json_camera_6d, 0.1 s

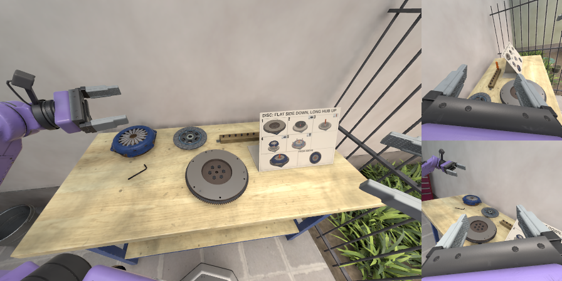R 291 37 235, -70 -43 57, 64 -73 24, 94. L -252 -98 384, 88 -27 39, 41 85 -33, 94. Base. Camera 1426, 0 -73 -68
{"right": {"position": [0.291, 0.037, 0.235], "rotation": [-0.308, -0.535, -0.787, 0.642, -0.727, 0.243], "gripper": 0.094}, "left": {"position": [-0.252, -0.098, 0.384], "rotation": [0.247, -0.447, -0.860, 0.407, 0.853, -0.326], "gripper": 0.094}, "base": [0.000, 0.000, 0.000]}

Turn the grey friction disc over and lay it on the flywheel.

{"right": {"position": [0.292, 0.037, 0.236], "rotation": [-0.307, -0.536, -0.786, 0.643, -0.726, 0.244], "gripper": 0.094}, "left": {"position": [-0.250, -0.099, 0.386], "rotation": [0.248, -0.448, -0.859, 0.406, 0.853, -0.328], "gripper": 0.094}, "base": [0.000, 0.000, -0.100]}
